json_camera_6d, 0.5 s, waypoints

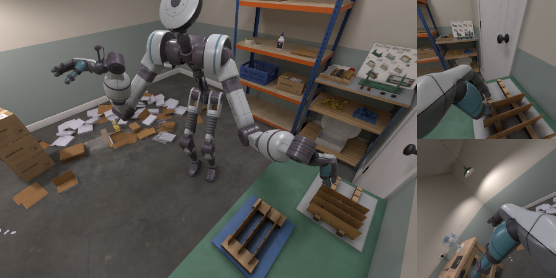R -693 -298 880, -64 67 -38, -76 -47 45, 119, tips 21 -14 152, 30 130 154, 6 130 155. L 511 178 785, 37 88 31, -71 48 -51, 16, tips 22 -40 153, 30 -76 155, 6 -76 154. Base. Camera 793, -3 -74 -67
{"right": {"position": [-0.693, -0.298, 0.880], "rotation": [-0.120, -0.577, -0.808, -0.756, -0.474, 0.451], "gripper": 0.119, "thumb": [0.021, -0.014, 0.152], "index": [0.030, 0.130, 0.154], "middle": [0.006, 0.130, 0.155]}, "left": {"position": [0.511, 0.178, 0.785], "rotation": [0.600, 0.034, -0.799, -0.710, 0.482, -0.513], "gripper": 0.016, "thumb": [0.022, -0.040, 0.153], "index": [0.030, -0.076, 0.155], "middle": [0.006, -0.076, 0.154]}, "base": [0.000, 0.000, 0.000]}

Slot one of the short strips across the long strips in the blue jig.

{"right": {"position": [-0.693, -0.298, 0.880], "rotation": [-0.120, -0.577, -0.808, -0.756, -0.474, 0.451], "gripper": 0.119, "thumb": [0.021, -0.014, 0.152], "index": [0.030, 0.130, 0.154], "middle": [0.006, 0.130, 0.155]}, "left": {"position": [0.520, 0.183, 0.797], "rotation": [0.605, 0.022, -0.796, -0.698, 0.497, -0.516], "gripper": 0.016, "thumb": [0.022, -0.040, 0.153], "index": [0.030, -0.076, 0.155], "middle": [0.006, -0.076, 0.154]}, "base": [0.000, 0.000, 0.000]}
